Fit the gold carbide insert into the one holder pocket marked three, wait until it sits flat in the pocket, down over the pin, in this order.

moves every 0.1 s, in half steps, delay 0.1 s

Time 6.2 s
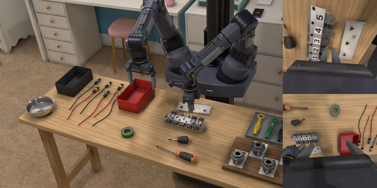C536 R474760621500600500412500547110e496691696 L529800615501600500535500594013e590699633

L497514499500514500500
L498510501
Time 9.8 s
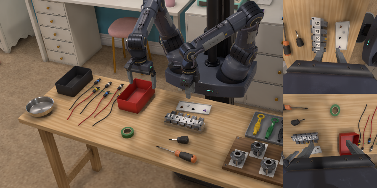C536 R474760621500600500412500547110e496691696 L529779620500600500547500588040e599693641

hold
hold
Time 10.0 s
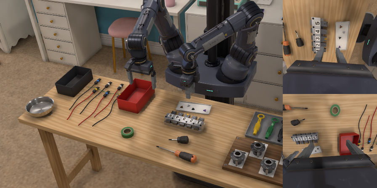C536 R474760621500600500412500547110e496691695 L528779620500600500547500588040e599693641

hold
hold
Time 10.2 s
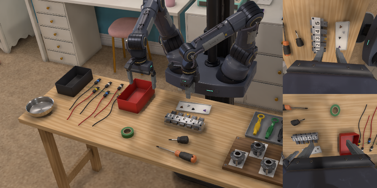C536 R474760621500600500412500547110e496691696 L529779620500600500547500588040e599693641

hold
hold
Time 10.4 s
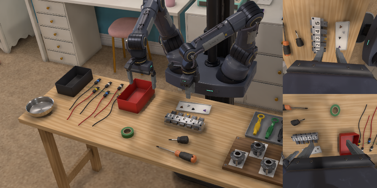C536 R474760621500600500412500547110e496691696 L529779620500600500547500588040e599693641

hold
hold
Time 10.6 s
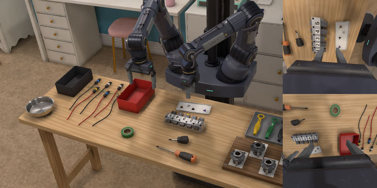C536 R474760621500600500412500547110e496691696 L529779620500600500547500588040e599693641

done
